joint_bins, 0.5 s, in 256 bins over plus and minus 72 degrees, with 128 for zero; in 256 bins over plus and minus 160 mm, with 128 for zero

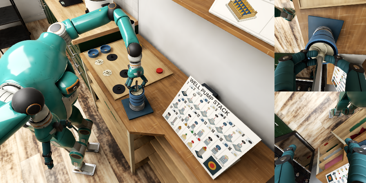R joints -14 104 61 126 -57 108 138, 254 -360 1135, 0 -1 -100, 0 100 -1, 126, tips 0 -75 146, 12 74 147, -12 74 147. L joints 106 56 -90 102 -76 61 97, 481 68 964, 6 -27 -96, 85 51 -9, 15, tips 0 19 130, 12 -13 130, -12 -13 131. Torso joints 469. Base. Camera 557 -613 1730, -7 66 -75, 99 10 -1

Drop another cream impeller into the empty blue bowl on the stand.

128 128 128 128 128 128 128 255 128 128 128 128 128 128 128 128 128 127 128 128 128 127 127 128 1 128 128 128 128 128 128 128 128 128 128 128 128 128
